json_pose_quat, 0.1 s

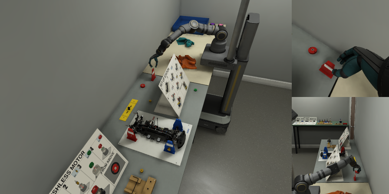R 532 435 122, -14 34 -93, 99 4 -13, 28, tips 13 19 104, 18 60 105, 3 60 105. Base. Camera -4 1729 1066, 32 -66 -68, -92 -39 -6
{"arm": {"position": [0.532, 0.435, 0.122], "rotation": [0.171, -0.690, -0.699, -0.075], "gripper": 0.028, "thumb": [0.013, 0.019, 0.104], "index": [0.018, 0.060, 0.105], "middle": [0.003, 0.060, 0.105]}, "base": [0.000, 0.000, 0.000]}

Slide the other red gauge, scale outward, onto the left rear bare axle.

{"arm": {"position": [0.534, 0.448, 0.107], "rotation": [0.171, -0.690, -0.699, -0.076], "index": [0.017, 0.060, 0.106]}}
